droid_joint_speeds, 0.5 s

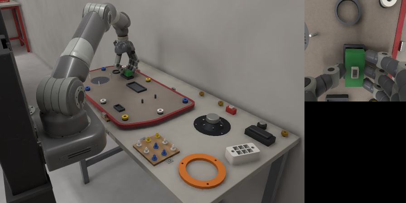R joints -48 59 6 51 -31 80 26, 539 574 936, 6 1 -100, 99 10 6, 30, tips 0 -28 175, 30 25 178, 0 25 178, -30 25 178. Torso joints 762. Base. Camera -54 -757 1516, 43 76 -48, 86 -51 -2

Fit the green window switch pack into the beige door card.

[-0.01, 0.03, 0.00, 0.03, 0.01, -0.09, 0.05, 0.90, 0.000, 0.000, 0.000, 0.000, 0.000, 0.000, 0.000, 0.000, 0.000, 0.000, 0.000, 0.000, 0.000, 0.000, 0.000, 0.000]
